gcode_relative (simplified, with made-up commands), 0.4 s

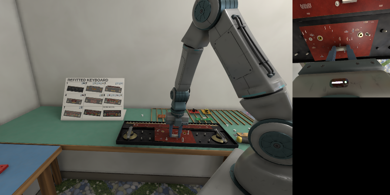R 431 -80 32, 5 -1 -100, -69 -72 -2, 33. Base. Camera 45 465 445, 71 -63 -30, -66 -75 1

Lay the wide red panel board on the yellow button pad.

G91 G1 X-0.5 Y-0.2 Z-0.3 A0.0 B0.0 C0.0 S22.9
